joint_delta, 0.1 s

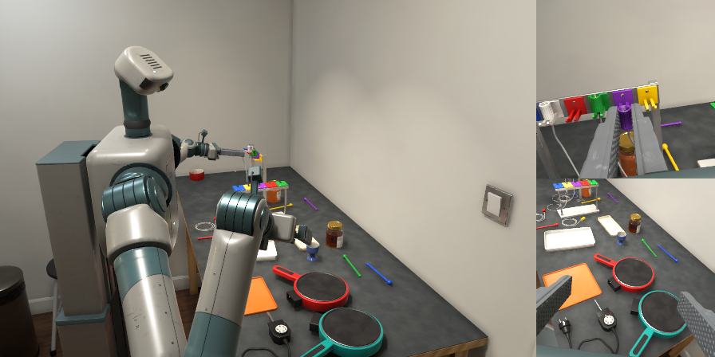R joints 17 54 31 144 -64 90 -2, 369 -261 420, 34 77 -54, 91 -42 -2, 128. L joints 146 133 -112 79 -67 48 -61, 370 887 275, 97 15 -18, 15 -99 0, 15. Torso joints 776. Base. Camera 241 -1071 836, 12 93 -33, 99 -13 0

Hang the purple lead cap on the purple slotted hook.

R500500501500501500500500 L500497499496499497501493 B500500500
